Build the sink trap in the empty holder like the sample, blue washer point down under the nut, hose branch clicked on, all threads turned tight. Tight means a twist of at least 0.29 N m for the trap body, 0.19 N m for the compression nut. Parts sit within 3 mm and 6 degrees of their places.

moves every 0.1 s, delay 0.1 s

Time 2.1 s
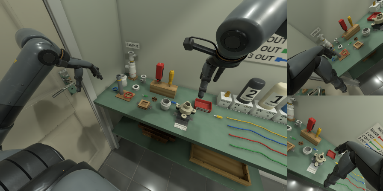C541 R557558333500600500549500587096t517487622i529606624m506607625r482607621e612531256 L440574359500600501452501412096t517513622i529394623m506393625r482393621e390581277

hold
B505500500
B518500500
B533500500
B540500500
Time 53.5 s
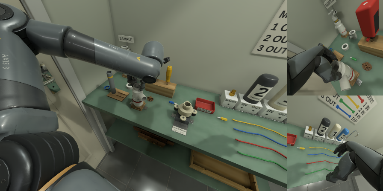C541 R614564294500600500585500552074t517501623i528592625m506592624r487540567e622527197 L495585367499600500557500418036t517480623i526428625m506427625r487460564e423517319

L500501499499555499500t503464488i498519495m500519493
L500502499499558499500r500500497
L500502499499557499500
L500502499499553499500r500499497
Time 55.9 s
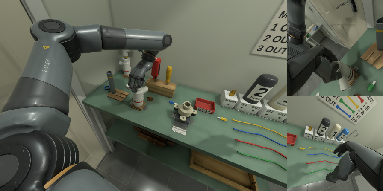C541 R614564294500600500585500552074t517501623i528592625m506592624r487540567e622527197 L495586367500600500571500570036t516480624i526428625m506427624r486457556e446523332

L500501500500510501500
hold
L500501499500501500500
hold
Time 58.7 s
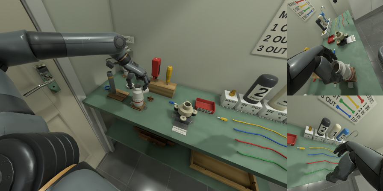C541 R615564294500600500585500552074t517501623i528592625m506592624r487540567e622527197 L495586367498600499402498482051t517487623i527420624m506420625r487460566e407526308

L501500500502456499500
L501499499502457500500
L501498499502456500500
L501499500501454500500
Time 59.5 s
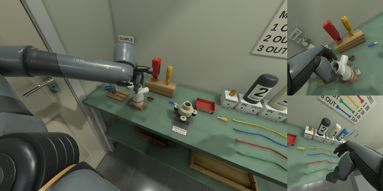C541 R615563294500600500585500552074t517501623i528592625m506592624r487540567e622526197 L496586367500600499503499400051t517487623i527420624m506420625r487460566e411524311

L500499500502444501500
L499500500501455501500e541481521
L499500500500467501500
L499499500500478501500
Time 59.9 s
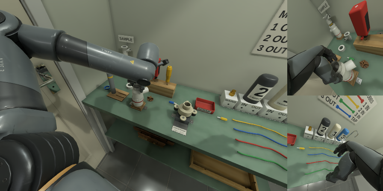C541 R614564294500600500585500552074t517501623i528592625m506592624r487540567e622526197 L495586368500600500565500424051t517487623i527420624m506420625r487460566e427517321

L500500499500486501500
hold
hold
hold
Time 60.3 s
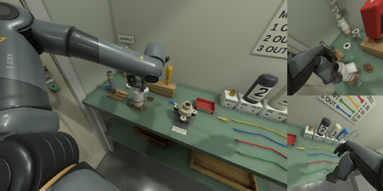C541 R614564294500600500585500552074t517501623i528592625m506592624r487540567e622526197 L495586367499600500574501432051t517487623i527420624m506420625r487460566e430516323

Lt500496500i500504500m500504500
Lt500495500i500505500m500505500
Lm500505500
Lt500496500i500504500m500505500
L500499500500501500500t500496500i500504500m500505500
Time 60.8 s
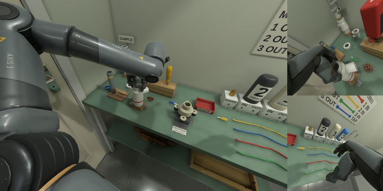C541 R614564294500600500585500552074t517501623i528592625m506592624r487540567e622527197 L495586367499600500573501432041t517483623i526425624m506425625r487460566e430516323

L500499500500502500500t500501500i500504500m500501500
L500500500500507500500t500499500i500499500m500501499
L500500500499513500500t501479496i499508499m500510497r500500499
L499501500499523499500t504458486i499518495m500520492r500500497
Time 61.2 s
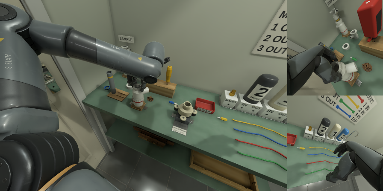C541 R614564294500600500585500552074t517501623i528592625m506592624r487540567e622526197 L495586367499600500566500425039t517482623i526427625m506427625r487460566e428516322

L500501499499533499500t506448475i498527491m500527488
L500501499499545499500t506450476r500500497
L500501499499553499500t506449475i498528490m500529487r500500497
L500502499499557499500
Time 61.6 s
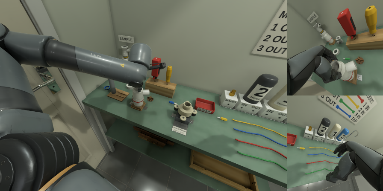C541 R614564294500600500585500552074t517501623i528592625m506592624r487540567e622526197 L496586367499600499509499400035t517479623i526428624m506427624r487459562e412524313

L500502499499557499500r500500497
L500502499499554499500
L500502500499550499500r500499497
L500502500498546499500
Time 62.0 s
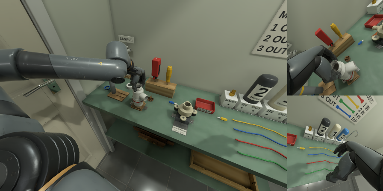C541 R615564294500600500585500552074t517501623i528592625m506592624r487540567e622527197 L496586367499600501436500424035t516479623i526428624m506427624r487459559e402530303

L500502500498544499500
L500502499498543500500m500529488r500499498
L499502499498544501500e517487516
L500502500498546500500
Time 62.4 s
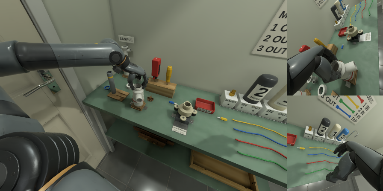C541 R615563294500600500585500552074t517501623i528592625m506592624r487540567e622526197 L496585367499600501403499478035t516479623i526428624m506427624r487458557e405527307

L500502499498549500500
L500502499498554501500
L500502499498557501500
L500502499498559501500
